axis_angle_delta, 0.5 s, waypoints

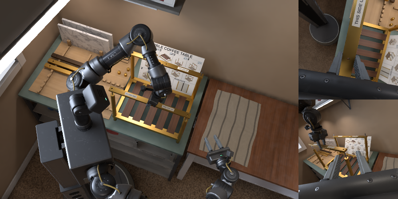R 627 -150 482, 1 99 -14, 100 -1 -1, 40. L 411 173 405, -25 19 -95, 61 79 0, 30. Base. Camera 97 -563 1849, 19 45 -87, 95 -30 5

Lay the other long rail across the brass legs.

right position: -0.1 0.0 0.0
left position: 0.0 0.0 -2.5; rotation: 0.55 0.82 0.17 0.1; gripper: 0.0
base: 0.0 0.0 0.0
